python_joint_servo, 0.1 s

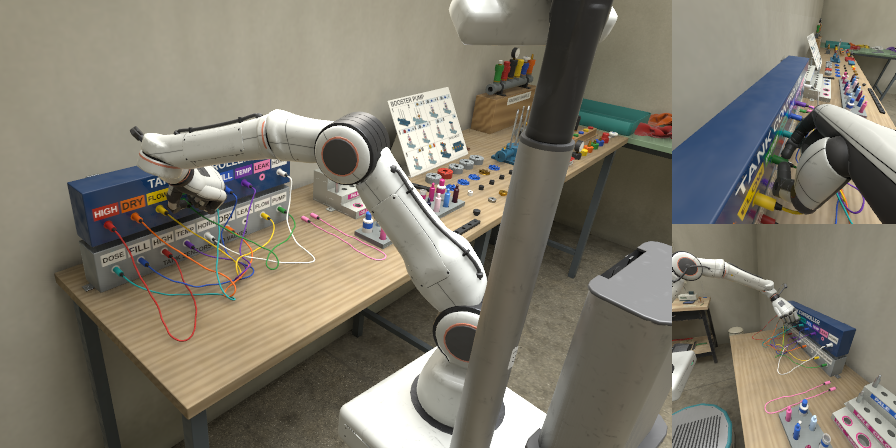R joints -24 37 72 -72 77 116, 813 153 163, 51 6 -86, 12 -99 0, 0, tips 23 54 154, 26 82 157, 9 65 87, -15 62 78, -32 60 71. Torso joints 474. Base. Camera -295 652 746, 66 -60 -46, -65 -76 6
arm.servo_j([-0.426, 0.642, 1.256, -1.252, 1.341, 2.027])
arm.gripper.move(0.000)
arm.move_thumb(0.023, 0.054, 0.154)
arm.move_index(0.026, 0.082, 0.157)
arm.move_middle(0.009, 0.065, 0.087)
arm.move_ring(-0.015, 0.062, 0.078)
arm.move_little(-0.032, 0.060, 0.071)
torso.move(0.474)
base.move(0.000, 0.000, 0.000)

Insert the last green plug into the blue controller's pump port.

arm.servo_j([-0.430, 0.619, 1.294, -1.253, 1.333, 2.041])
arm.move_thumb(0.026, 0.058, 0.152)
arm.move_index(0.027, 0.076, 0.154)
arm.move_middle(0.009, 0.065, 0.088)
arm.move_little(-0.031, 0.060, 0.072)
